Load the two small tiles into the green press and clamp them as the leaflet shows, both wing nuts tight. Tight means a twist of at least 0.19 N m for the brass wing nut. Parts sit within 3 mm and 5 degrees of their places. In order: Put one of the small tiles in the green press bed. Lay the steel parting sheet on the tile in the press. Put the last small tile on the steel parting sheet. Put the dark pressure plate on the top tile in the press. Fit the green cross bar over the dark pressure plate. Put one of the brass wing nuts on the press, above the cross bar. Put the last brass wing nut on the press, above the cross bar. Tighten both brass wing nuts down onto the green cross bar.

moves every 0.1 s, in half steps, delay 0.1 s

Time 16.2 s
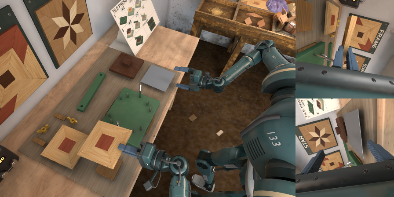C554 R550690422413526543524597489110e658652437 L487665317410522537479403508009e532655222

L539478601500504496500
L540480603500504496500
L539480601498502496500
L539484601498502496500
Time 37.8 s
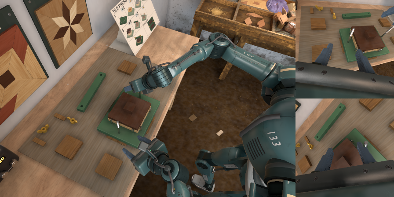C554 R494667389455581537583523551061e581626411 L497665318443557560572499569060e535621211

R509498553462550489500
R509512553462550489496
R509526553462550489500
R506542552462550489500
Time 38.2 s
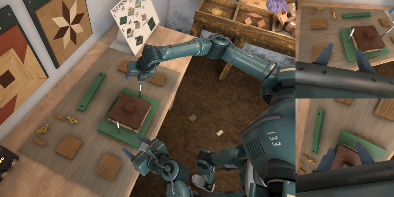C554 R496670400474593525597524511057e581629411 L497665318443557560572499569060e535621211

R505558550462548489500
R504564544466544489500
R505556535472536491500
R504536523482522495500
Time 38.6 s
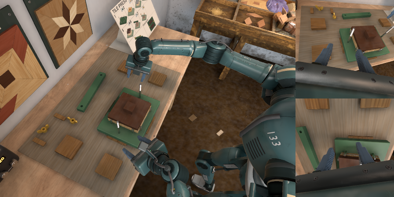C554 R497681409486599509596515477057e579633409 L497665318443557560572499569060e535621211

R500516511493510499500
hold
R500500500
hold
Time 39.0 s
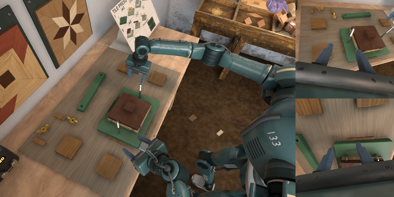C554 R497684411488599504594512470057e579635408 L497665318443557560572499569060e535621211

hold
B503502500
B511506500
B523512500
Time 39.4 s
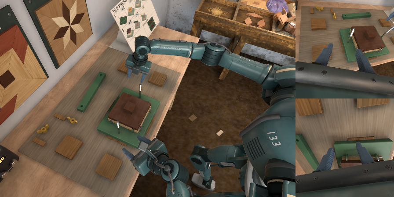C554 R497684411488599504594513470057e579636408 L497665318443557560572499569060e535621211

B535518500
B545523500
L497502499 B552527501
B556529501
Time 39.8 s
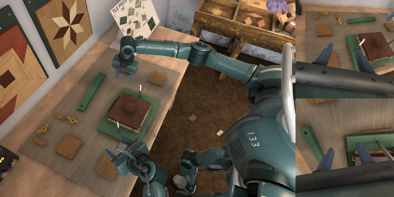C554 R479684410488599504594513470057e564636407 L479665317443557560572499569060e520621210

B557529500
B554528500
B549525500
B542522500
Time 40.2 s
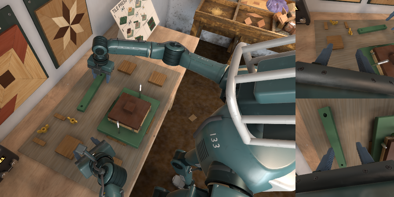C554 R452684408488599504595513470057e537636406 L452665315443557560572499570060e494621209

B532517500
B520511500
B508504500
hold
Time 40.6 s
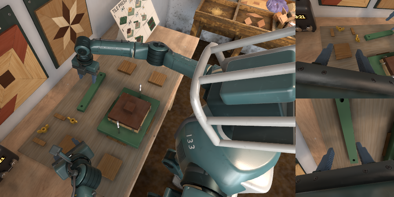C554 R438684407488599504595512470057e520636405 L438666314443557560572498570060e477621208

hold
hold
hold
hold
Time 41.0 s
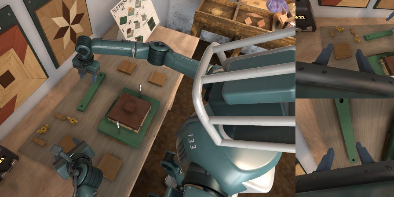C554 R439684407488599504595513470057e521636405 L439665314443557560572499570060e477621208

hold
R502520499 L484508514499490498500
R502542499 L467516528498480496500
R504566498 L451524546498468495500
R505576498499502498500 L439528554497460493500
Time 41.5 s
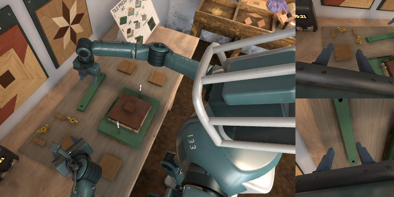C554 R439688407488599504594513470057e521638405 L436667317440558555567498574060e473621213

R503574497 L434532558497456493500
R501562497 L434532558497456493500
R502544499 L436532557499456492500
R501528502500500500460 L436532557499456492500e481508625
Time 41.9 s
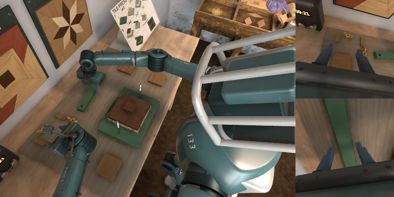C554 R440704406489599504594512469057e521646403 L420674330429563531538497593060e461622244

R498516501500500500460 L436532557497458493500
R497508499500500500460 L438530556497458493500
R500502500500500500460 L440530553497460493500
R498500501500500500490 L447532548497464493500
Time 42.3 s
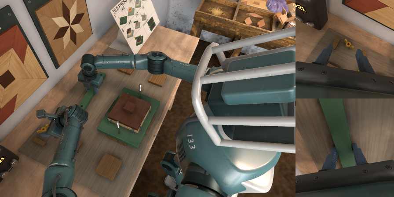C554 R440707407489599504594512469037e521647403 L408680341427568510511497599060e460625264

R498500501500500500490 L463532534498474495500
R498500501501500502490 L480528520499484498500
L490518507
L496506502500498500500
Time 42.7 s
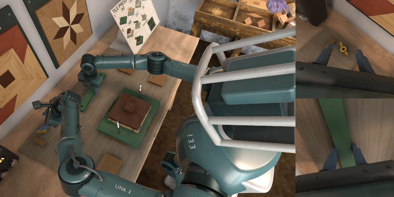C554 R440707407489599504594511469037e521647402 L400687349430571494490499600060e465632283

hold
hold
hold
hold
R505476496
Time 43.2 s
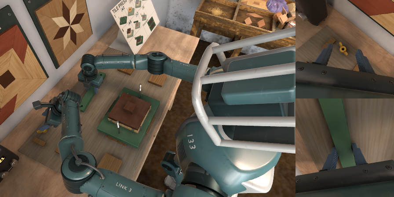C554 R440707407489599504594512469037e521647403 L400688349430571493489499599060e465632284

R515450489
R537430475498502501490e532472551
R559422460500504500490e544476559
R576426449500504500490e550482559
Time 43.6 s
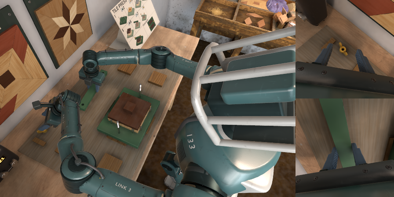C554 R445697403489599504594512468036e525644409 L400688349430571493489499599060e465632284

R580436444500504500500e546486549 L500500500
R582442444499504498500e542486540
R584444443499504498500e534488531
R584442443499506498500e529488524
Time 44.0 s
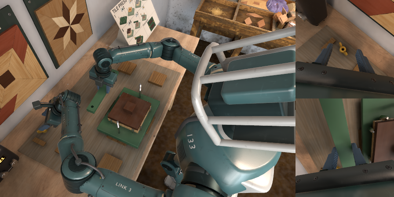C554 R464683390489599505593512465036e536641421 L400688349430571493489499599060e465632284

R584444443e524486520
R582444444500504500500e518478516
R581446442500506500500e515462515
R580452444e512442512
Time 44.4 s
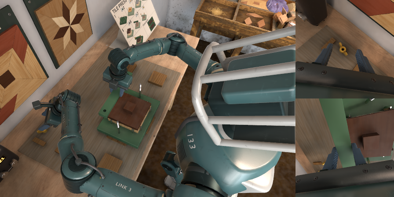C554 R479673379488599505591513462036e540638424 L400688349430571493489499599060e465632284

R576462449499504498500e513444510
R552490464
R527514481499502498500
R508516494
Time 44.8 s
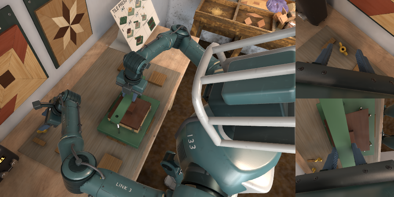C554 R492669370489599505591512459036e542629426 L400688349430571493489499599060e465632284

hold
hold
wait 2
R498502496497500493500 L494516501
R496508495493500485500 L488534499
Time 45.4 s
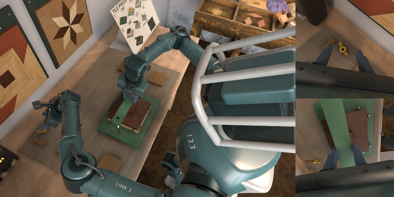C554 R492670370489599505590512459036e542631426 L400688349430571493489499599060e465632284

R497516497494500487500 L481552497
R497518499 L479558498
R502512499 L482552499
L487542499501502502500
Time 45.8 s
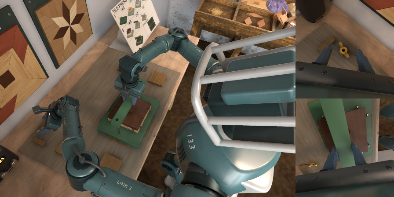C554 R491674369497600501591503459036e541633425 L396699349430571493489499599060e467640288

L491532500
R500496500 L495522498500500500460
L496512500500500500460
L498506501500500500460
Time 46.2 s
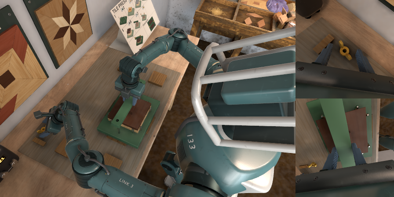C554 R492674369497600502591504459036e541633425 L394705348430571493490499599059e468644290

L497502499500500500460
L499500498500500500460
hold
hold
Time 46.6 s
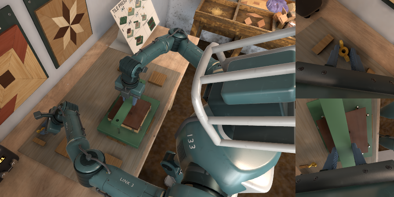C554 R492674369497600502591504459036e541633425 L393706348430571494490499599023e469644290

hold
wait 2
L502498499
hold
hold
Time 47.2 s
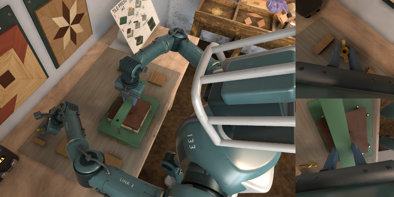C554 R492674369497600502591504459036e541633425 L394706348430571493490499599021e469644290

hold
R502512499
R502528499
R502538499
R500538500500500500520
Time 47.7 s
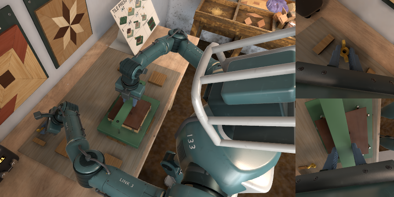C554 R492678369497600502591504459036e541635425 L394705348430571494490499599021e469644290

R500522500
R500506500
hold
hold
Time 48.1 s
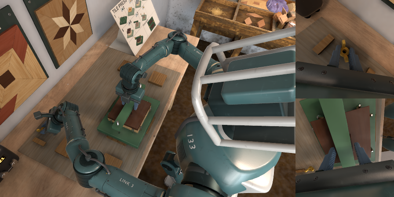C554 R492683369497600502591504459053e542637425 L394705348430571494490499599021e469644290

hold
R500496500
R500482500
R500468500503498501500
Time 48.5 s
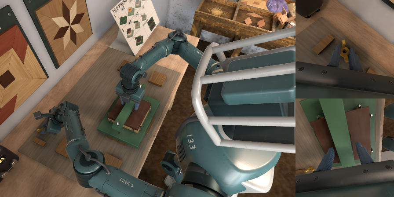C554 R492682370497600502591504459056e542637425 L394705348430571494490499599021e469644290

R493458503506484504500
R486458508512468508500
R477472512518456512500
R473488514522448514500e497478499
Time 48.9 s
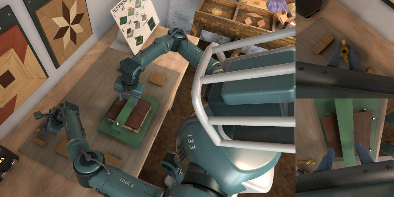C554 R490674371492599507596510474056e540633425 L394705348430571494490499599021e469644290

R471496513522444514500
R471496513523442516497 L503496501
R471496513524442515497 L507478501500502500500
R471496513524442515500 L515458500500506500500e481460473
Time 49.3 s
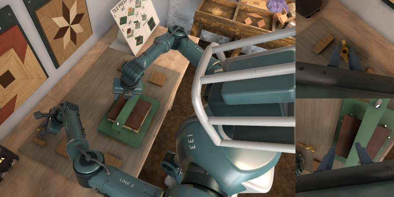C554 R484673373476596517596521517053e540629425 L394705348430571494490499599021e469644290

R470494511522444514500 L539444498500514500500e472444447
R471494509522444514500 L565444497500524500500
R473494508522444514500 L584450497500530500500
R471496509523444516500 L592456496500532500500
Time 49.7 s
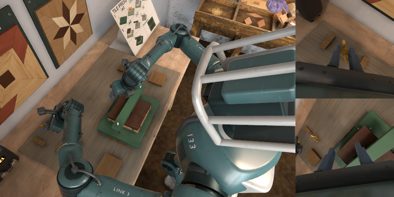C554 R477672376459589519578524558053e543628426 L404694348429570503503499600021e463634280

R471496509523442516500 L598462498499534498500
R472494506522442514500 L598464498499534498500
R472494506522442514500 L598464498500534500500
R472494506523442516500 L598464500500534500500
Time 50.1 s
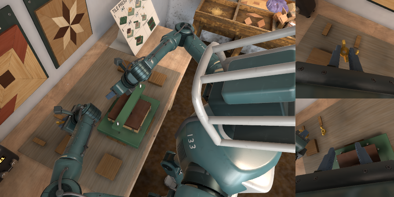C554 R471670377443581512545519588053e548629429 L425685347432570520527499596021e460626266

R474494505523442516500 L600466499500534500500e502466464
R474494505523444516500e532496512 L600466499498534501500e502468471
R477494504519452513500 L599466497497536499500e504474474
R484496503516462511500 L600464499499536498500e504472474
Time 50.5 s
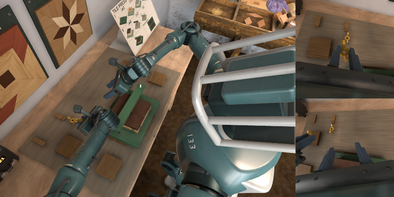C554 R465669379432573499504505600053e555629433 L446678347438570536550499586021e460620258

R492498501509478505500 L600464499500534500500e504472479
L600464499500534500500
L598466498500534500500
L592472496500532500500
